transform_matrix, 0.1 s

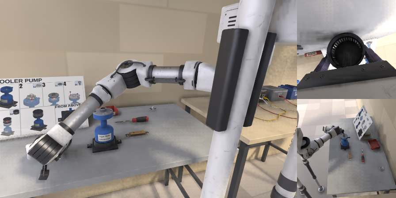R 562 565 56, 87 18 -46, -20 98 0, 92. Base. Camera -93 407 441, 88 -36 -31, -36 -93 4
matrix: -0.453 -0.201 0.868 0.562 -0.093 0.980 0.178 0.565 -0.886 0.000 -0.463 0.056; gripper: 0.092
base: 0.000 0.000 0.000

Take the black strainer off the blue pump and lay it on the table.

matrix: -0.461 -0.203 0.864 0.548 -0.100 0.979 0.177 0.562 -0.882 -0.005 -0.472 0.053; gripper: 0.087
